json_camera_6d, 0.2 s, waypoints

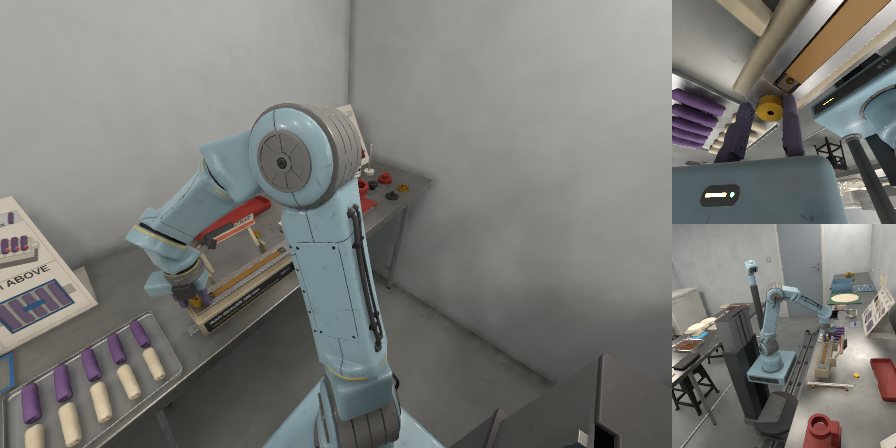R -298 168 544, 1 78 63, 99 -11 13, 35. Base. Camera 551, 0 -78 -62
{"arm": {"position": [-0.298, 0.168, 0.544], "rotation": [-0.166, -0.616, 0.770, 0.986, -0.109, 0.125], "gripper": 0.035}, "base": [0.000, 0.000, 0.000]}

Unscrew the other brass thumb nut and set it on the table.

{"arm": {"position": [-0.298, 0.169, 0.544], "rotation": [-0.176, -0.614, 0.769, 0.984, -0.113, 0.135], "gripper": 0.035}, "base": [0.000, 0.000, 0.000]}
